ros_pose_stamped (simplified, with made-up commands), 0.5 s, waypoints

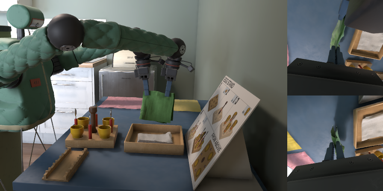R 839 -56 156, -14 0 -99, 12 -99 -1, 8. L 745 -64 157, 14 0 -99, 13 -99 2, 3. Base. Camera 994 -1276 419, -21 95 -22, 98 22 2
right_pose: {position: {x: 0.8386, y: -0.0559, z: 0.1564}, orientation: {x: -0.996, y: -0.060, z: 0.070, w: 0.003}}
right_gripper: {position: 0.0084}
left_pose: {position: {x: 0.7452, y: -0.0643, z: 0.1565}, orientation: {x: 0.995, y: 0.065, z: 0.070, w: 0.006}}
left_gripper: {position: 0.0027}
base: {forward: 0.0000, left: 0.0000, turn_left: 0.000}

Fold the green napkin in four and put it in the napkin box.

right_pose: {position: {x: 0.8507, y: -0.1004, z: 0.1455}, orientation: {x: -0.996, y: -0.056, z: 0.070, w: -0.003}}
right_gripper: {position: 0.0065}
left_pose: {position: {x: 0.7571, y: -0.1081, z: 0.1457}, orientation: {x: 0.996, y: 0.057, z: 0.070, w: -0.002}}
left_gripper: {position: 0.0004}
base: {forward: 0.0002, left: -0.0007, turn_left: 0.000}
